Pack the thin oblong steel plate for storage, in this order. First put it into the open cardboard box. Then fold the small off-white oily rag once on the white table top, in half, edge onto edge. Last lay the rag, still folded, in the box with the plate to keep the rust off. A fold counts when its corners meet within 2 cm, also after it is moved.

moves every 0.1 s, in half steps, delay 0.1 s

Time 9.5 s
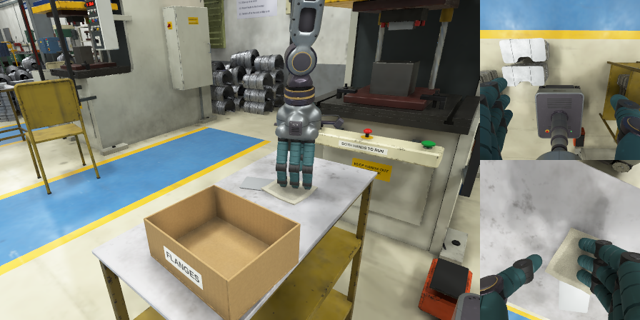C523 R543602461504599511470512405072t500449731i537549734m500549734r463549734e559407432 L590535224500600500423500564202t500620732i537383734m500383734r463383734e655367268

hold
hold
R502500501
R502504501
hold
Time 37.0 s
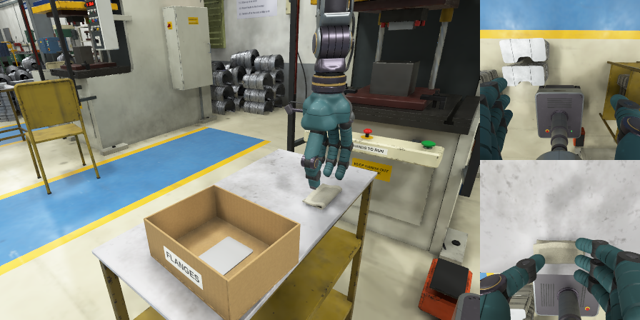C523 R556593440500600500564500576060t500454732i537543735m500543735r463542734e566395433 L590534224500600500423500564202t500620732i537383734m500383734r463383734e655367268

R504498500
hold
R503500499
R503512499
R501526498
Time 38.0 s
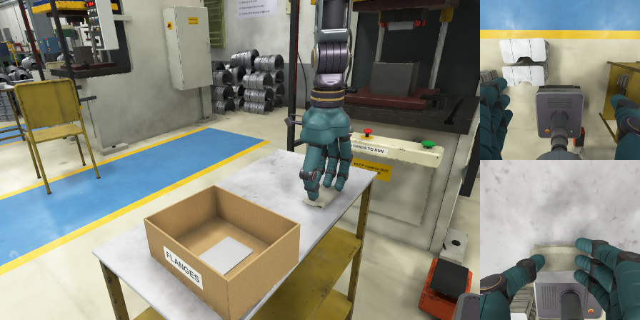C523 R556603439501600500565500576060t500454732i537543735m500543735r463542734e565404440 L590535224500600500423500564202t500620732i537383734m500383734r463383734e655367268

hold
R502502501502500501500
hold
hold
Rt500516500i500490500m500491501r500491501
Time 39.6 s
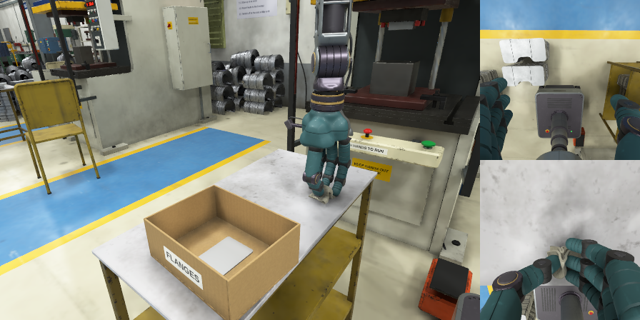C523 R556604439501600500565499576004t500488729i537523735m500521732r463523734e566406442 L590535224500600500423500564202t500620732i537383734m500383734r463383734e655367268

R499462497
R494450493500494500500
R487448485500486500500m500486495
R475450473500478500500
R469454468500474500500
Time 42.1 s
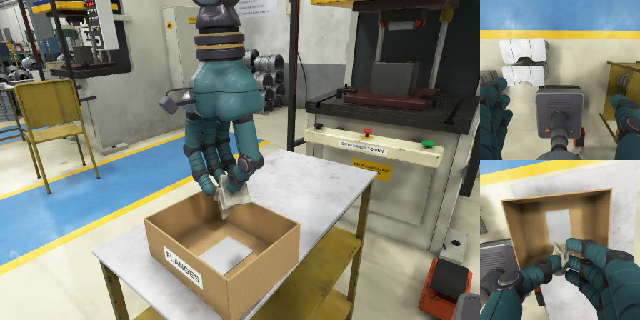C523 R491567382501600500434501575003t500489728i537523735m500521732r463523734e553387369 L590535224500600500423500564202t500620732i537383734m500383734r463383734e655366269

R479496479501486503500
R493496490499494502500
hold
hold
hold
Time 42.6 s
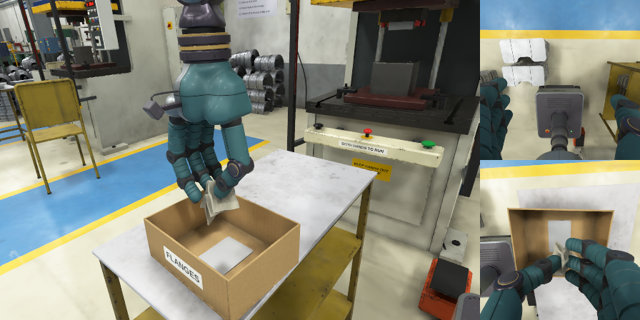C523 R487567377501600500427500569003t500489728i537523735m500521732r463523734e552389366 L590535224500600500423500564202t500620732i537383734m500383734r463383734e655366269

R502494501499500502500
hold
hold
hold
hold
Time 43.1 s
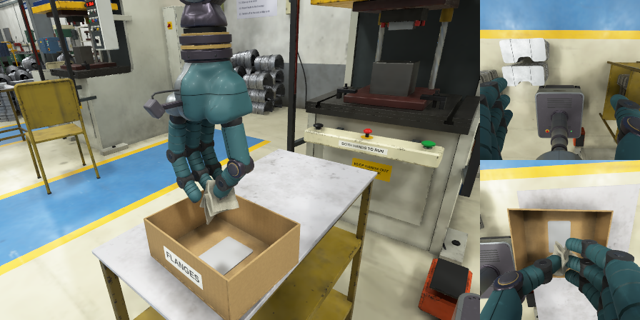C523 R487567378500600500427500569003t500489728i537523735m500521732r463523734e552389367 L590535224500600500423500564202t500620732i537383734m500383734r463383734e655366269

hold
hold
hold
hold
R502516501
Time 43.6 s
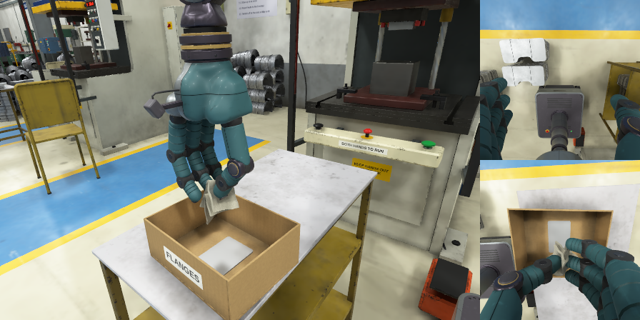C523 R487567378500600500427500569003t500489728i537523735m500521732r463523734e552389367 L590535224500600500423500564202t500620732i537383734m500383734r463383734e655366269

R502538501
R502568501
R500584500
R502594501499502502500
R504590502
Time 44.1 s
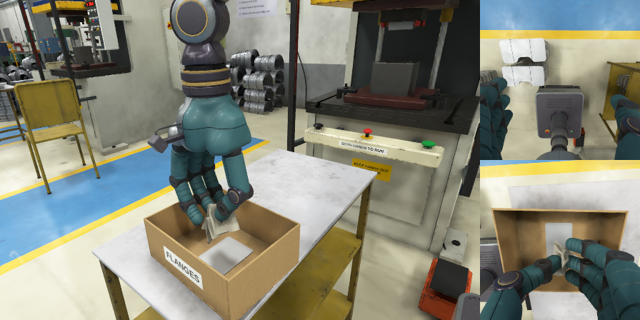C523 R486586378501600500428501569003t500489728i537523735m500521732r463523734e544403367 L590535224500600500423500564202t500620732i537383734m500383734r463383734e655366269

R504574502
R505554498
R503538499
R504530500
R502516501
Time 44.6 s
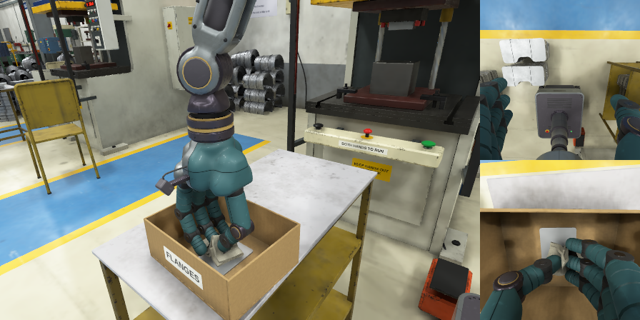C523 R486601378501600500428501569003t500489728i537523735m500521732r463523734e540415367 L590535224500600500423500564202t500620732i537383734m500383734r463383734e655366269

hold
hold
hold
R503502499
R504504500
hold
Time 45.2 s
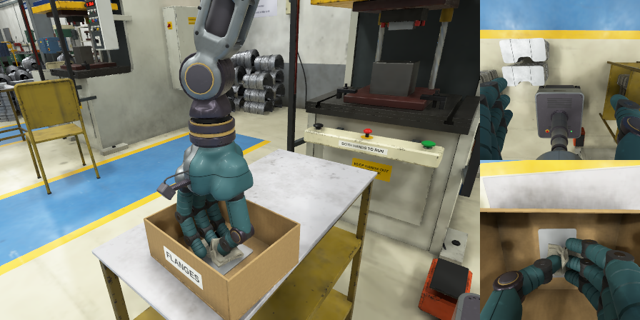C523 R486602378500600500428500569003t500490728i537523735m500521732r463522734e539416368 L590535224500600500423500564202t500620732i537383734m500383734r463383734e655366269

hold
Rt500484502i500508499m500511502r500509500
hold
Rt500483502i500508499m500512502r500510500
Rt500482503i500511501m500512502r500511502
R504502502t500481503i500511501m500512502r500512502
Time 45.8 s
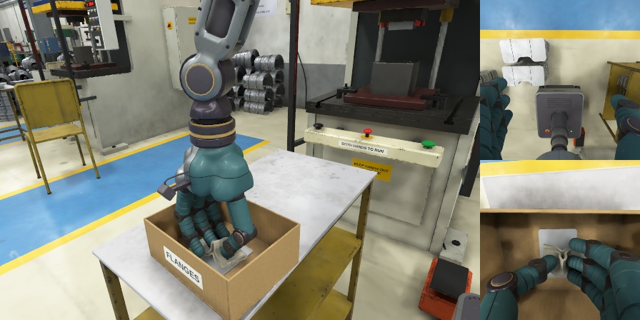C523 R486602378500600500428500569025t500476729i537531734m500529733r463530733e539416367 L590535224500600500423500564202t500620732i537383734m500383734r463383734e655367269

Rt500480502i500512500m500512501r500512501
Rt500480501i500511500m500512501r500511500
Rt500480501i500511500m500512501r500511500
Rm500513501r500511500
hold
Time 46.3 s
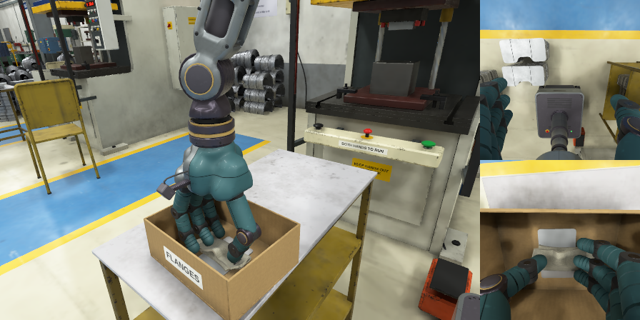C523 R486602378500600500428500569056t500456731i537547734m500541734r463544734e539417368 L590535224500600500423500564202t500620732i537383734m500383734r463383734e655367269

hold
hold
R502496501
R502480501
R504458502
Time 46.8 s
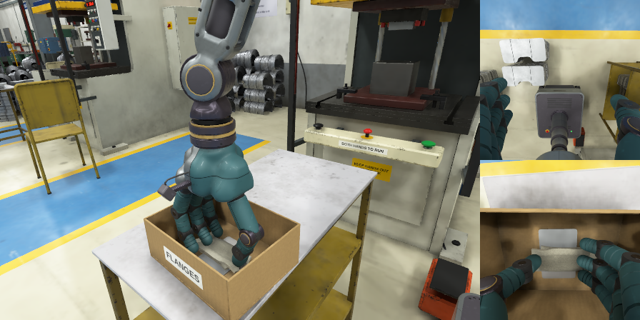C523 R486602378500600500428500569073t500447731i537551734m500548734r463551734e540416368 L590535224500600500423500564202t500620732i537383734m500383734r463383734e655366269

R504428502
R502406501
R503392499
R506390501
R518392500
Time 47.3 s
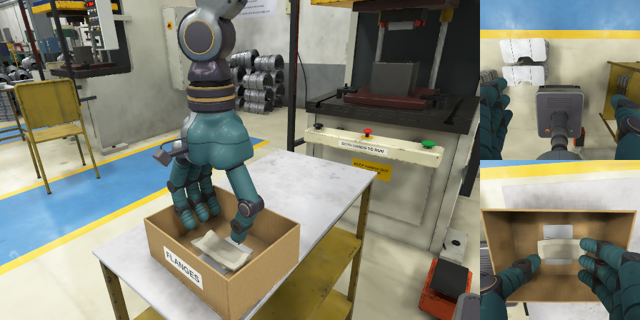C523 R486584378499600500428499569077t500446732i537551734m500551734r463551734e545401368 L590535224501600500423501564202t500620732i537383734m500383734r463383734e655366269

R533398500
R554412499
R564428499
R558448499
R541464502
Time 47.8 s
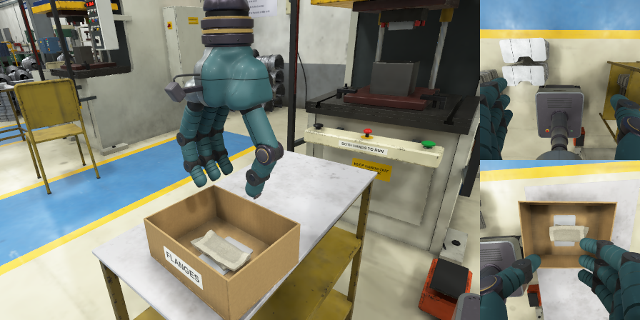C523 R498559378498600500428499569077t500446732i537551734m500551734r463551734e560376369 L590535224501600500423501564202t500620732i537383734m500383734r463383734e655367269

R522482499
R509492500
hold
hold
hold
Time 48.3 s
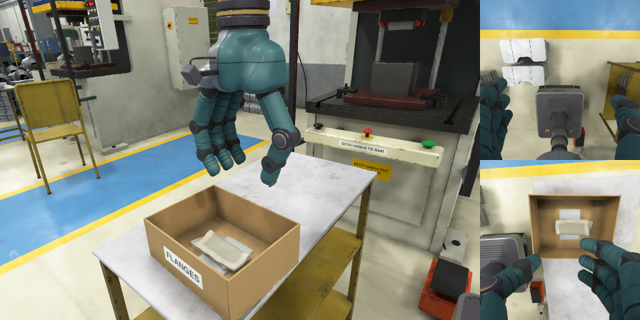C523 R501556378499600500428500569077t500446732i537551734m500551734r463551734e562374369 L590535224501600500423500564202t500620732i537383734m500383734r463383734e655367269

hold
R504494500
hold
hold
R504496500
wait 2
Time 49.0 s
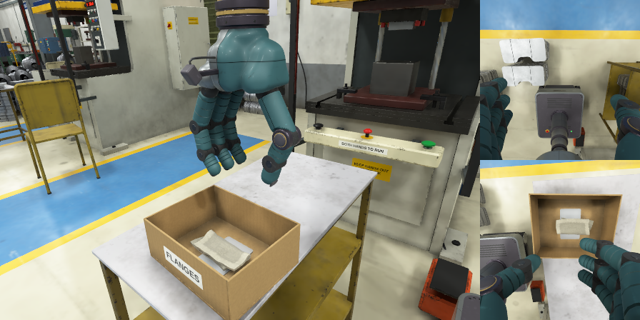C523 R501556377500600500428500569077t500446732i537551734m500551734r463551734e562374369 L590535224500600500423500564202t500620732i537383734m500383734r463383734e655366269

Rt500475500i500493502m500493502r500493502
hold
Rt500475499i500493502m500493502r500493502
Rt500481499i500493502m500492502r500493502
Rt500486500i500492501m500492501r500492502
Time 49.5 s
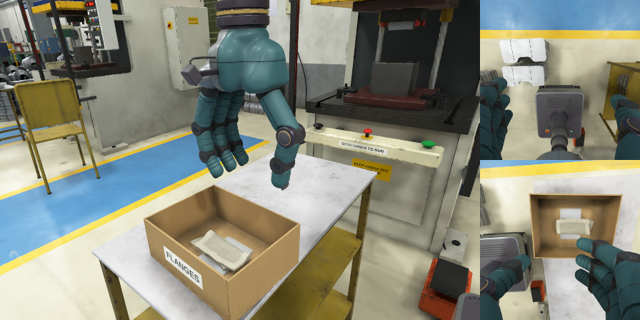C523 R501556377500600500428500569094t500422732i537544737m500544737r463544736e562374369 L590535224500600500423500564202t500620732i537383734m500383734r463383734e655366269

Rt500489500i500490500m500490500r500491501
Rt500491500i500489499m500489499r500489499
Rt500493500i500489499m500489499r500488499
Ri500489499m500489499r500488499
Ri500489499m500489499r500489499
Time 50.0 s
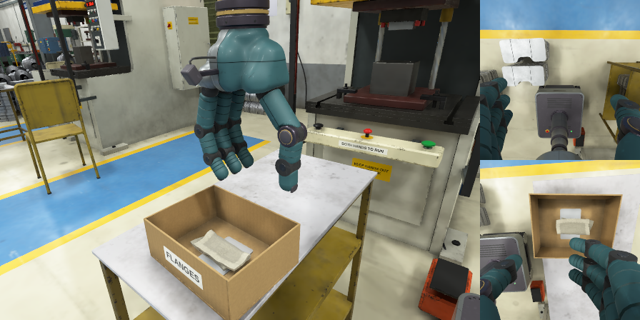C523 R502556377500600500428500569095t500406732i537530737m500529737r463529737e562374369 L590535224500600500423500564202t500620732i537383734m500383734r463383734e655366269

Ri500489498m500489498r500488498
Ri500491498m500491498
R500498500
R488506501502500501500
R473518501504500502500
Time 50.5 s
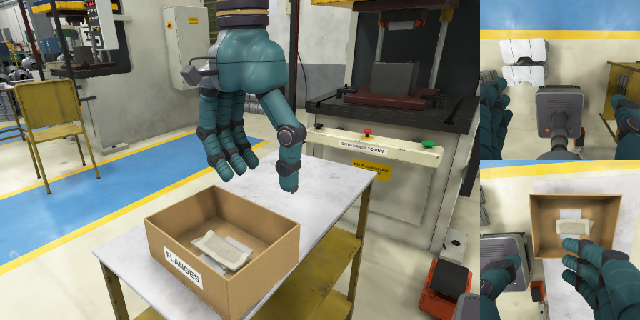C523 R500556378500600500428500569083t500405732i537516734m500516735r463516735e561375368 L590535224500600500423500564202t500620732i537383734m500383734r463383734e655366269

R453534502505500504500i500499500
R437548502504500506500
R433560502506500507500
R437570502505500509500
R458582500
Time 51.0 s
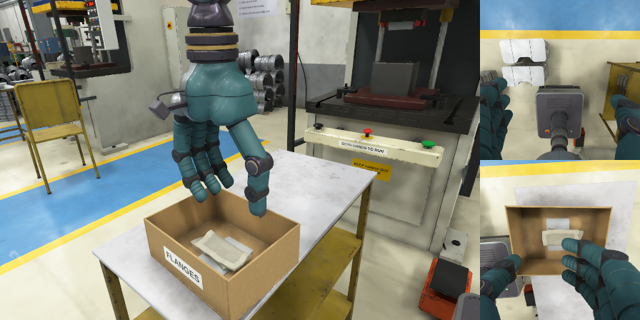C523 R486569378498600504428496569082t500405732i537515734m500516735r463516735e553387363 L590535224500600500423500564202t500620732i537383734m500383734r463383734e655366269

R481590502
R497592501
R503584499
R504564497
R502542501
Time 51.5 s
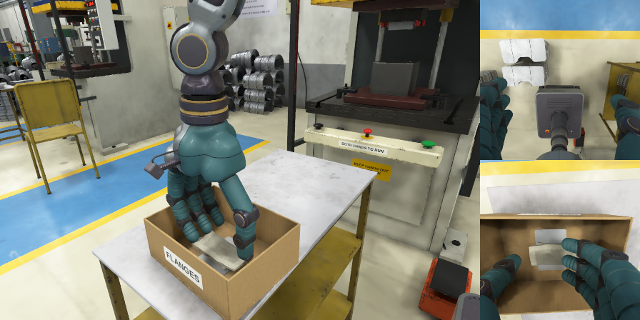C523 R482593379497600505428494569082t500405732i537515734m500516735r463516735e543408362 L590535224500600500423500564202t500620732i537383734m500383734r463383734e655366269

R503516499
R504502502
hold
hold
hold
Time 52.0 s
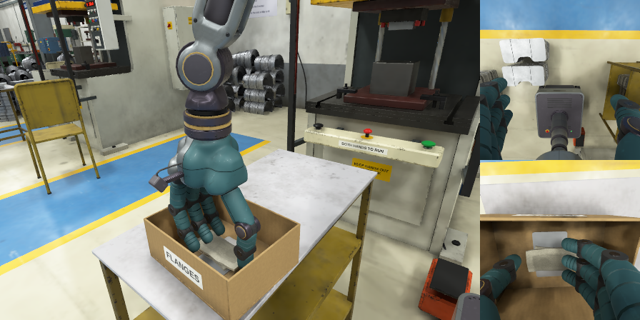C523 R482597378495600505428493569082t500405732i537515734m500516734r463516735e541413363 L590535224500600500423500564202t500620732i537383734m500383734r463383734e655366269

hold
hold
R500494500
hold
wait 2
R502508501503500499500
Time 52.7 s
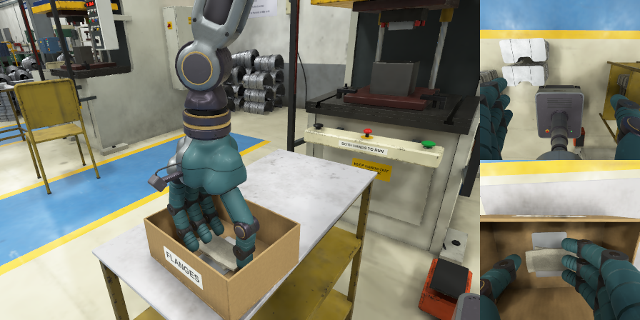C523 R481597378495600505428493569082t500405732i537515734m500516734r463516735e541413363 L590535224500600500423500564202t500620732i537383734m500383734r463383734e655366269

R502518501504500497500
R501524498504500495500
R500520500504500497500
R503510499503500499500
hold
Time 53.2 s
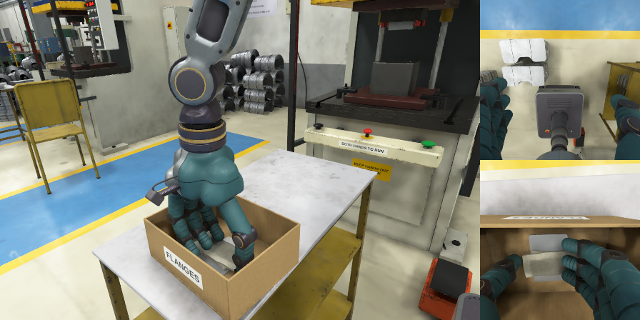C523 R481602379498600507428494569081t500405732i537515734m500515734r463515734e540419359 L590535224500600500424500564202t500620732i537383734m500383734r463383734e655366269

hold
hold
Rt500520501
hold
Rt500519500
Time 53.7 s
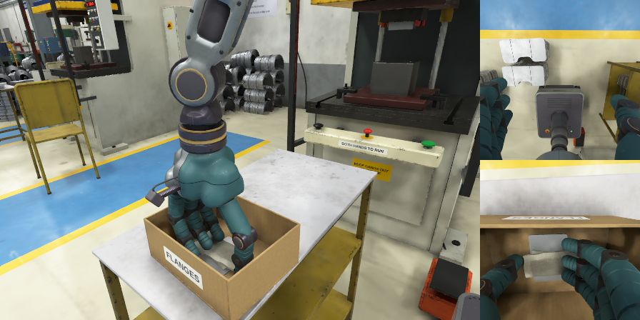C523 R481602379498600508428493569069t500418733i537515734m500515734r463515735e540419358 L590535224500600500423500564202t500620732i537383734m500383734r463383734e655366269

Rt500510499
hold
hold
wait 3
Rt500508500
hold
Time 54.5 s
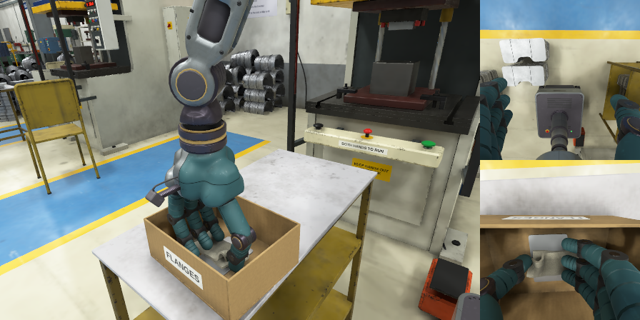C523 R481602379498600508428493569059t500427732i537515734m500515734r463515735e540419358 L590535224500600500423500564202t500620732i537383734m500383734r463383734e655366269

hold
hold
hold
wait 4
Rt500493500
hold
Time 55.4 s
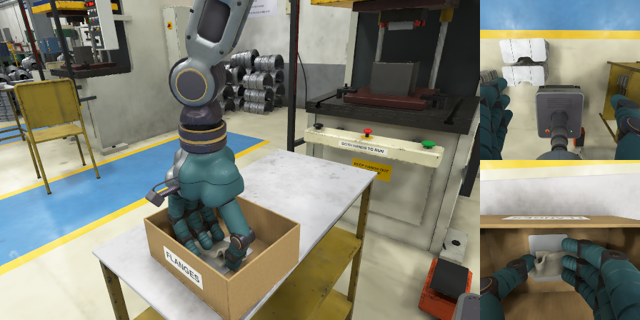C523 R481602379498600508428493569052t500435732i537515734m500515734r463515735e540419358 L590535224500600500423500564202t500620732i537383734m500383734r463383734e655366269

hold
hold
hold
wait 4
R502500501495500496500
R501500503491500491500
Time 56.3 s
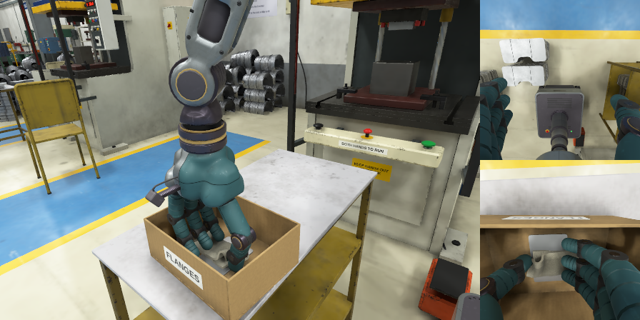C523 R481602378498600508428493569058t500428732i537515734m500515734r463515735e539419359 L590535224500600500423500564202t500620732i537383734m500383734r463383734e655366269

R501500503493500492500
hold
hold
R505500498
R504500500t500507500
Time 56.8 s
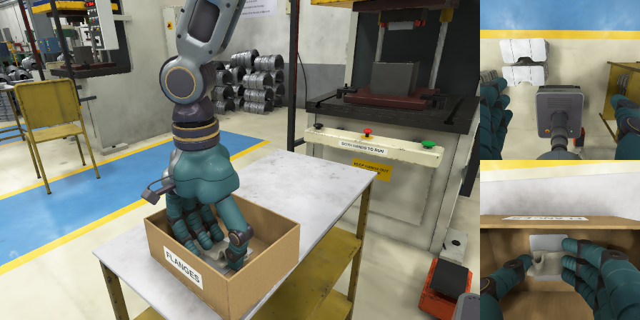C523 R481602379502600504428499569057t500428732i537515734m500514733r463515734e539421362 L590535224500600500423500564202t500620732i537383734m500383734r463383734e655366269

Rt500512500
hold
hold
hold
hold
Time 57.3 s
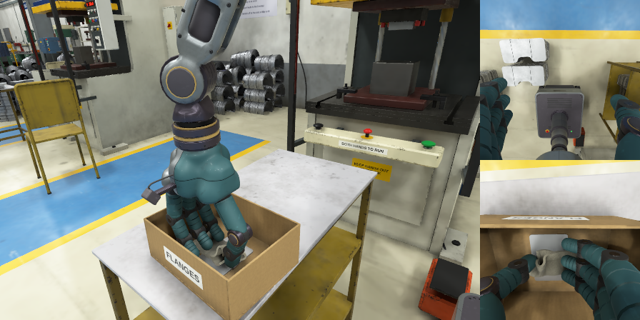C523 R481602379502600504428499569047t500439732i537515734m500514733r463515734e539421362 L590535224500600500423500564202t500620732i537383734m500383734r463383734e655366269

hold
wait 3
R504500502492500494500
R500498504484500486500
R498498508482500483500
R499498506483500483500
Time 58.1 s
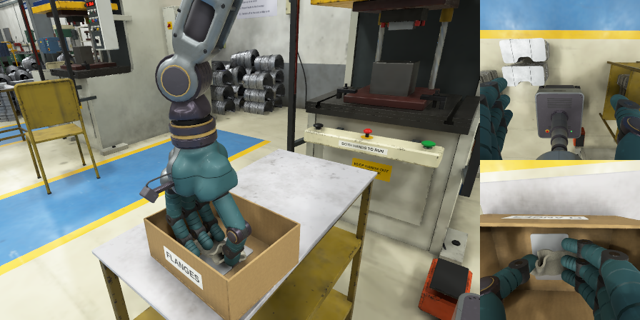C523 R481602379508600498428507569046t500439732i537515734m500514733r463515734e537424370 L590535224500600500423500564202t500620732i537383734m500383734r463383734e655366269

R502498501489500490500
hold
hold
hold
Rt500485500
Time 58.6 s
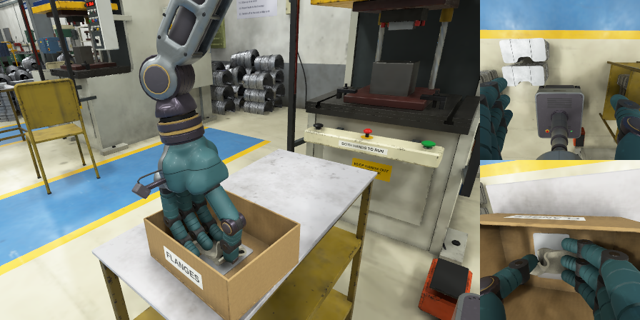C523 R480602379515599493429516568046t500440732i537515734m500514733r463515734e537427373 L590535224500600500423500564202t500620732i537383734m500383734r463383734e655366269

Rt500480500
hold
R504500500
hold
hold
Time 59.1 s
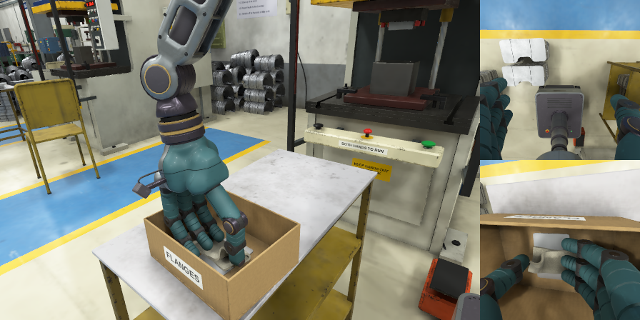C523 R480602379514599492429516568064t500421732i537515734m500514733r463515734e537427373 L590535224500600500424500564202t500620732i537383734m500383734r463383734e655366269

hold
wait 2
R502482496t500507500i500517500m500519501r500518500
R502466492500502500500t500513500
R503466488505510503500t500513500i500515500
R511476485513518506500t500512500
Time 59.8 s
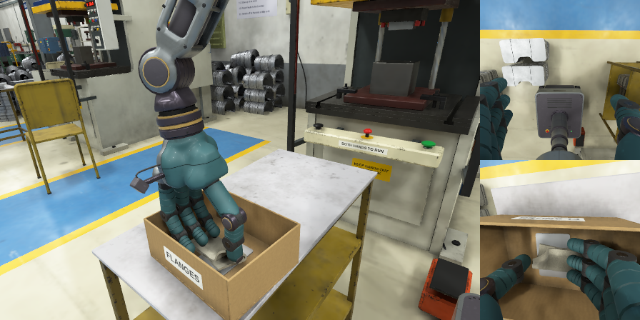C523 R480598378514599493430515569073t500428732i537529734m500529734r463529734e537424373 L590535224501600500423500564202t500620732i537383734m500383734r463383734e655366269

R515486483518524508500t500512500
R516490481521526508500t500512500
R514494480521526508500t500512500
R513494482519524507500t500512500
R511494485515518505500t500512500
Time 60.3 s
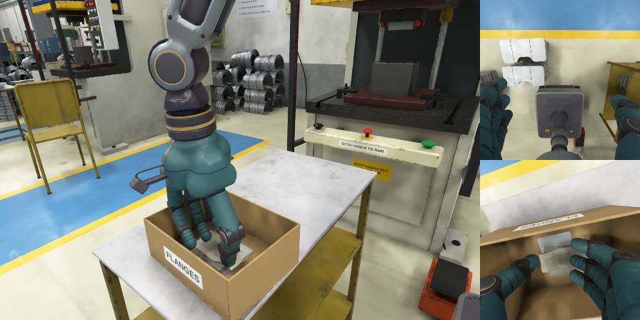C523 R483596374507600506447499585060t500444732i537533735m500532734r463533734e540417357 L590535224500600500424500564202t500620732i537383734m500383734r463383734e655366269

R509494491512510503500t500512500
R506496496506504501500t500512500
Rt500507500
Rt500509498i500495499m500495499r500495499
R503496499500500500500t500502500i500499500m500501500r500501500
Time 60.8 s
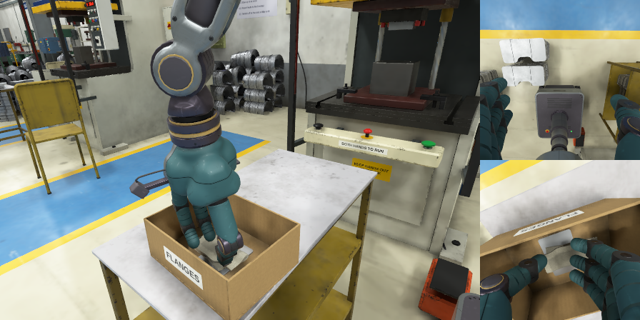C523 R484596372505599512453492588043t500460732i537532734m500532734r463532734e543417346 L590535224500600500423500564202t500620732i537383734m500383734r463383734e655366269

Rt500481500i500494500m500494500r500493501
Rt500480501r500484495
R502494501t500481500r500484495
Rt500491500i500498500r500484494
Rr500485493
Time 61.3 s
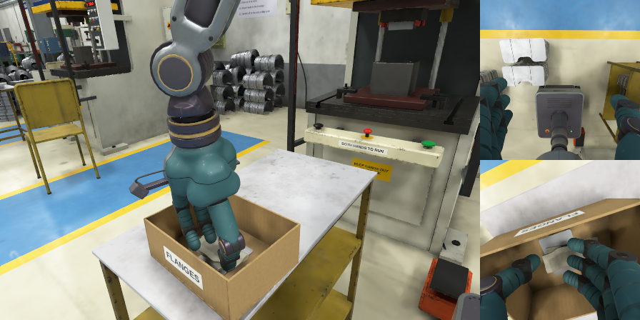C523 R484596372505599512453492588055t500443732i537527734m500526734r463517730e543417346 L590535224500600500423500564202t500620732i537383734m500383734r463383734e655366269

Rr500485493
Rr500486492
Rr500486492
Rr500486491
Rr500487491
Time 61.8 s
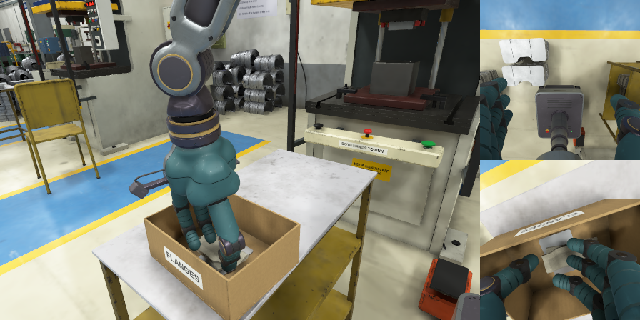C523 R484595372505599512453492588057t500441732i537526734m500526734r463495719e543417346 L590535224500600500424500564202t500620732i537383734m500383734r463383734e655366269

Rr500487491
Rr500488491
Rr500491492
R502498501r500495493
R496502509496498503500r500497495
